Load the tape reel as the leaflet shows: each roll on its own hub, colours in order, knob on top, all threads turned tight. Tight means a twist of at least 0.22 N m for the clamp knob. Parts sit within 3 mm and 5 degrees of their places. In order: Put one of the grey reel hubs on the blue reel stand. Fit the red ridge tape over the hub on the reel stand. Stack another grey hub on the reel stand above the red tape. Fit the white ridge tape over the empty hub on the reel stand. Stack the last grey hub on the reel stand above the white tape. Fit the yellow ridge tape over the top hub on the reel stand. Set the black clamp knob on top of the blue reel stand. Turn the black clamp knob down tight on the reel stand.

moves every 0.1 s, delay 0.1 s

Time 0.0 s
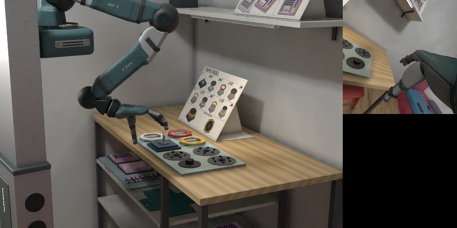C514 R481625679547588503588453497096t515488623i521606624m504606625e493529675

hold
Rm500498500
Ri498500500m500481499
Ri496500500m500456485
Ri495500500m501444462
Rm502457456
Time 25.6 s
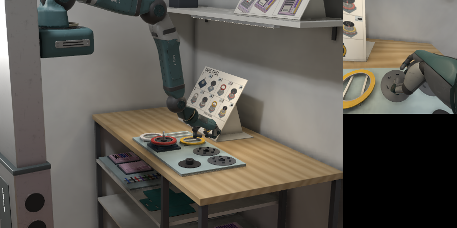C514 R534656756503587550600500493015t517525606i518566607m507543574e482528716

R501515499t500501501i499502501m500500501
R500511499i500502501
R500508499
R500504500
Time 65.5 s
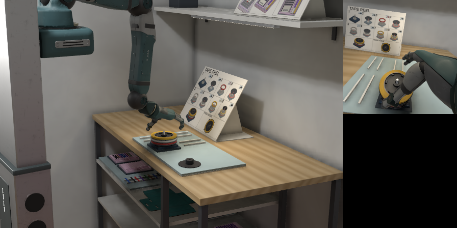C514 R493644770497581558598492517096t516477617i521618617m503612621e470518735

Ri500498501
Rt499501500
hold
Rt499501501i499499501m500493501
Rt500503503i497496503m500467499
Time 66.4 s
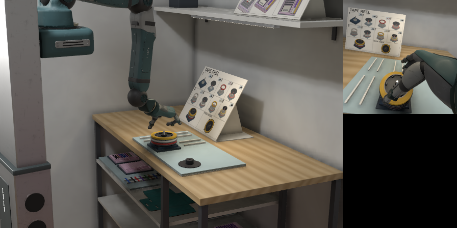C514 R493643770497581558598492517076t515486622i516607623m505547588e470516735

Rm501497491
Rm500499494
hold
hold
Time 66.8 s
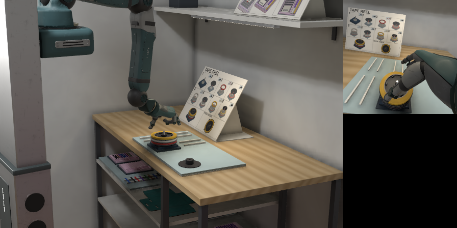C514 R493643770497581558598492517073t515487623i515606624m506544576e470516735

hold
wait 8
R504500489500503500500t501511502i500483502
R509500478501506501500t501512502i500482502
R513500469501509501500t500512501i500484501
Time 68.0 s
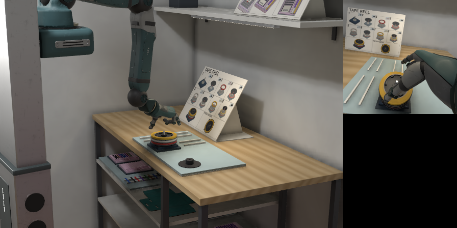C514 R494643767498581558599492515063t515493624i515597625m506544574e472517733

R515500463502511501500t500511500i500488500
R517500458502513502500t499510500i499488500
R518501455503514502500t500511500i500494500
R519501454503515502500t500511500i500495500
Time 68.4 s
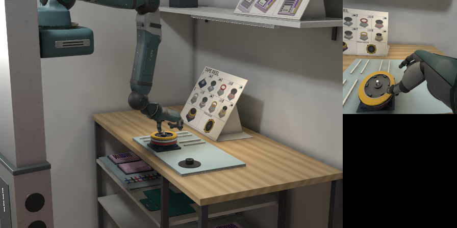C514 R501643751506579561600495498041t515506625i515580626m506544574e480518723

R519501453503515502500t500509500i500497500
R519500453503515501500t500500499i500495500
R518501453503515501500t500506499i501488498m501500498
R518505455503515501500t500501500i500497500m501500500
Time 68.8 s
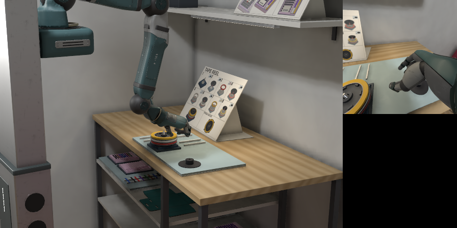C514 R509643732518577562597498476031t515514624i515576626m506543574e487519709

R517510460503513501500t500509499i500494499m500500499
R512518470501510501500t500501500i499506501m500500501
R508524480500506500500
R504525489500503500500
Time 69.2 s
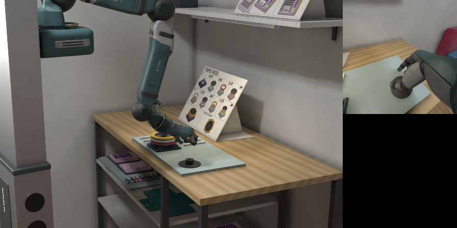C514 R515649717527575561592500460023t515520624i515572625m506543574e490526699

R502522494
R501517497
R500512499
R500506499
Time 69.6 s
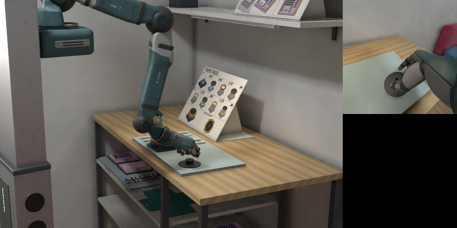C514 R516657715528575560591500458026t515518624i515576626m506543574e489533698

R500502499500500500500
hold
hold
R500501500
R500503500
